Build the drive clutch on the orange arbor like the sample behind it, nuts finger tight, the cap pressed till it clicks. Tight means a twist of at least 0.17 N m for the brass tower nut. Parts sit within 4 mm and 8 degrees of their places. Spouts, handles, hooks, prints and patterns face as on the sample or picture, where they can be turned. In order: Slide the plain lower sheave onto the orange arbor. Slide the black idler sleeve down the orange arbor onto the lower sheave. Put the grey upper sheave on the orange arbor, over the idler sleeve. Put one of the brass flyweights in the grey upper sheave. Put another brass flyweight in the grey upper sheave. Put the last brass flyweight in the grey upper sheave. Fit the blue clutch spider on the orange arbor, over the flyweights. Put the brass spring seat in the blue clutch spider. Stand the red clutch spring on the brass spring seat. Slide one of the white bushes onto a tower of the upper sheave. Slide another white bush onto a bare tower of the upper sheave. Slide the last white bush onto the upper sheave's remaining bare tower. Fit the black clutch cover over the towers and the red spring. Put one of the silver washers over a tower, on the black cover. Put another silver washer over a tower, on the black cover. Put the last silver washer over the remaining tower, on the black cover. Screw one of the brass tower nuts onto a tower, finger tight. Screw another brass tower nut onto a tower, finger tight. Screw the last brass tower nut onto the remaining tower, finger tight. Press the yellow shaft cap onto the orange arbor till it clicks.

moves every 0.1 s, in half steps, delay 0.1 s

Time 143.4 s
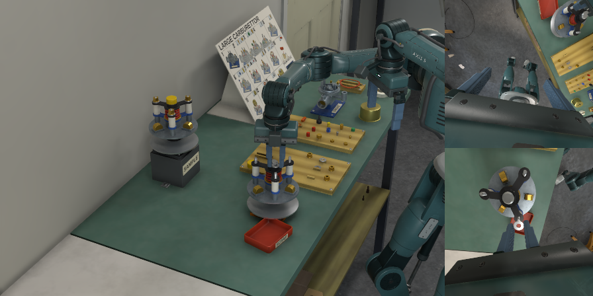C531 R530749640500600503599501487021e562704706 L593702621501600500470500595110e636659559

hold
R500516500
R500528500
R498530499
R498526499
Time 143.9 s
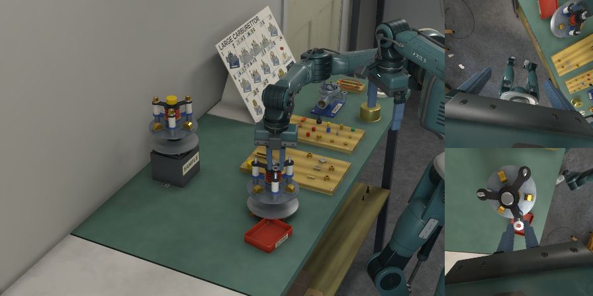C531 R530753639500600503599501487021e562706706 L593702620501600500470500595110e636659559

R500524500
R500520500
R500522500
R499524502
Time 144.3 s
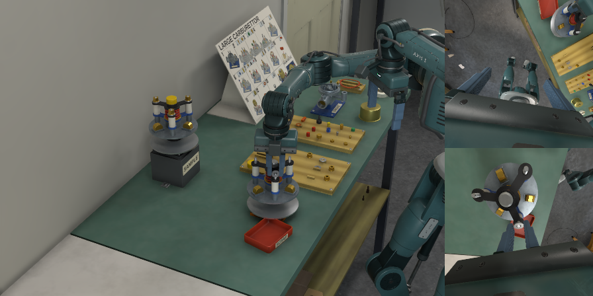C531 R530756639500600503599501487021e562708706 L594702621500600500470500595110e636659559

R499524502
hold
hold
hold
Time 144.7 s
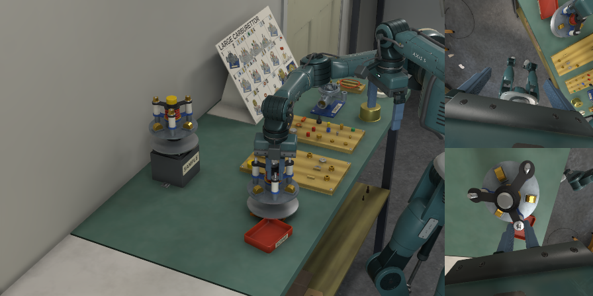C531 R530759639500600503599501487021e562709706 L593702621500600500470500595110e636659559

R500502500500500500515
hold
hold
hold
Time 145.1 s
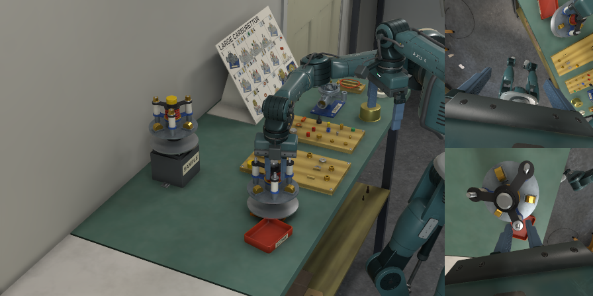C531 R530759639500600503599501487036e562709706 L593702620501600500470500595110e636659559

R500496500
R500478500
R504460505
R519452530500502500500
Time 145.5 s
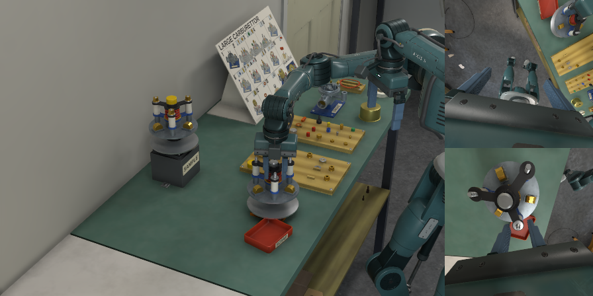C531 R530756640500600503599501487036e562707707 L593702620501600500470500595110e636659559

R536458560500506500500
R547476583498508499500
R553494594498508499500
R556510596500508500500
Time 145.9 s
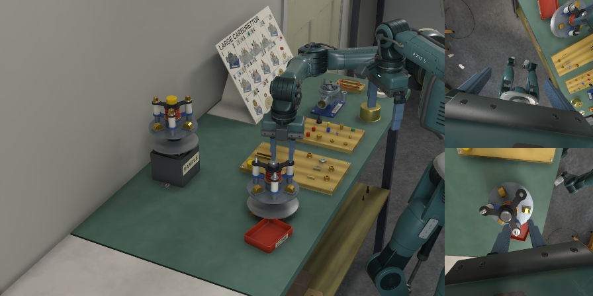C531 R538749653499600502598501483036e561707726 L593702621501600500470500595110e636659559

R555524593500510500500
R553544589499510497500
R549560584499508497500
R548568579501506498500
